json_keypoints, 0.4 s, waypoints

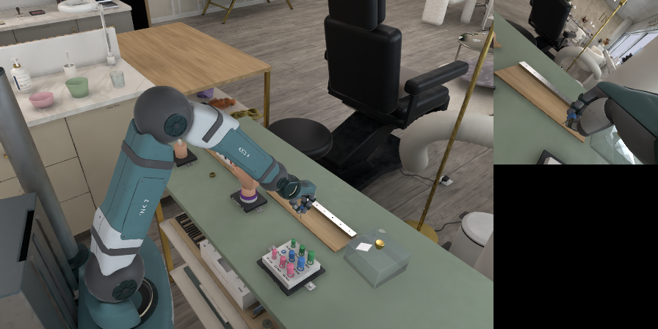R 569 174 115, 7 6 -100, 97 24 8, 0, tips 16 39 124, 24 59 126, 6 50 124. Camera 160 -538 870, 26 76 -59, 94 -33 -1
{"arm": {"points": [561.0, 166.8, 234.2, 559.5, 171.6, 113.9, 579.2, 176.5, 115.6], "thumb": [15.7, 39.2, 123.5], "index": [24.2, 58.8, 125.9], "middle": [6.0, 50.4, 124.4]}}

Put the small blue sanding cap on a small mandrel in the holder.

{"arm": {"points": [488.3, 108.2, 225.0, 485.7, 112.9, 104.7, 505.3, 116.3, 106.1], "thumb": [17.9, 51.0, 119.5], "index": [21.2, 45.7, 120.8], "middle": [6.5, 50.3, 124.3]}}
